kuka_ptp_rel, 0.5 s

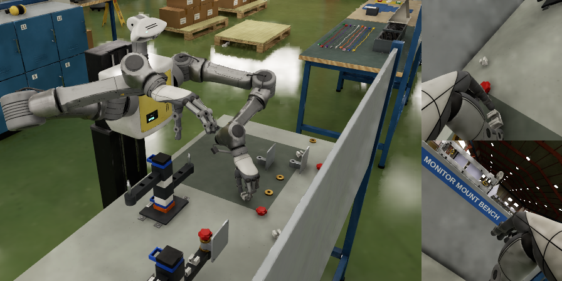R joints 81 106 -54 129 68 -59 57, 586 -409 435, 45 -6 -89, 89 1 45, 104, tips 9 -10 133, 25 112 135, 6 113 135, -11 113 131. L joints 84 31 -94 111 39 -63 88, 598 -97 27, 2 -1 -100, -89 45 -2, 22, tips 14 -24 134, 17 -77 136, 7 -47 80, -11 -43 71. Torso joints 624. Base. Camera 1098 -1191 940, -44 75 -50, 86 52 1

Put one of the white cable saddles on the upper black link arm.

L: GRIP(9.9)
L: SET_thumb({thumb_x 1.7, thumb_y -7.9, thumb_z 0.0})
L: SET_index({index_x 0.3, index_y 10.1, index_z 0.1})
